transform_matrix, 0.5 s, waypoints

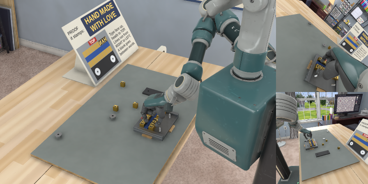R 373 0 68, 8 2 -100, 96 28 8, 14, tips 15 26 124, 16 68 125, 7 42 71, -10 41 63, -21 39 59. Camera -283 707 885, 59 -57 -58, -70 -72 0
matrix: -0.285 0.955 0.078 0.373 0.959 0.284 0.020 0.000 -0.003 0.080 -0.997 0.068; gripper: 0.014; thumb: 0.015 0.026 0.124; index: 0.016 0.068 0.125; middle: 0.007 0.042 0.071; ring: -0.010 0.041 0.063; little: -0.021 0.039 0.059

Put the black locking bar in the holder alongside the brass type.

matrix: 0.331 0.942 0.048 0.369 0.944 -0.331 -0.022 -0.015 -0.005 0.052 -0.999 0.074; gripper: 0.025; thumb: 0.015 0.020 0.124; index: 0.016 0.075 0.125; middle: 0.006 0.043 0.074; ring: -0.010 0.040 0.066
